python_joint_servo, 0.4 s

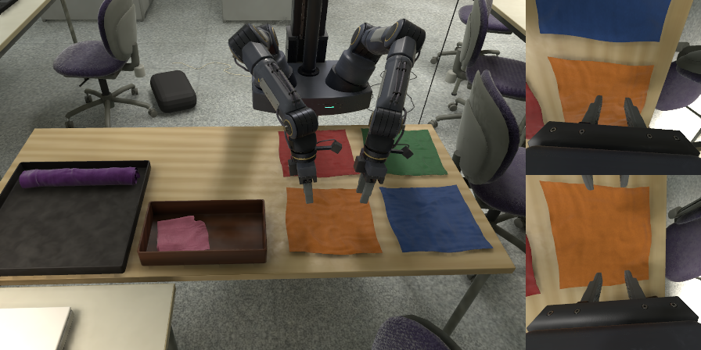R joints 0 66 22 52 -38 61 -66, 678 -83 109, 17 15 -97, 99 -1 17, 40. L joints -8 66 6 49 -23 60 -73, 682 71 109, 17 -13 -98, 98 -2 17, 40. Torso joints 472. Base. Camera 1500 -250 927, -74 3 -67, 3 100 1
right.servo_j([-0.009, 1.143, 0.380, 0.904, -0.659, 1.066, -1.148])
right.gripper.move(0.040)
left.servo_j([-0.146, 1.151, 0.106, 0.851, -0.394, 1.042, -1.271])
left.gripper.move(0.040)
torso.move(0.472)
base.move(0.000, 0.000, 0.000)

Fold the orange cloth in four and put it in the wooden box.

right.servo_j([-0.031, 1.309, 0.318, 0.655, -0.667, 1.263, -1.200])
left.servo_j([-0.141, 1.368, 0.071, 0.526, -0.413, 1.281, -1.343])
